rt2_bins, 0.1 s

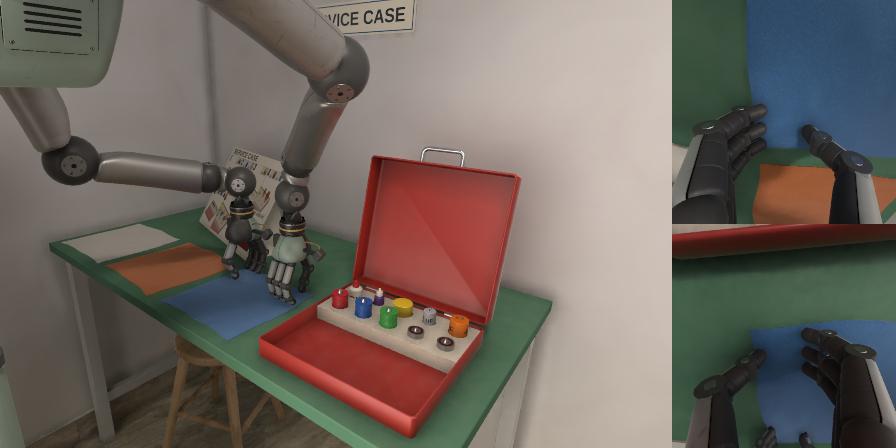R 488 -89 18, 0 0 -100, -100 0 0, 40, tips 0 -30 145, 23 28 146, 0 28 146, -23 28 146. L 495 91 20, 0 1 -100, -100 1 0, 39, tips 0 29 145, 23 -28 146, 0 -28 146, -23 -28 146. Base. Camera -170 -696 481, 76 57 -31, 60 -80 2

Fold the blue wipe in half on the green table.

0 128 128 128 128 128 128 173 128 128 128 128 128 128 128 128 128 128 128 128 128 128 128 128 128 128 175 128 128 128 128 128 128 128 128 128 128 128 128 128 128 128
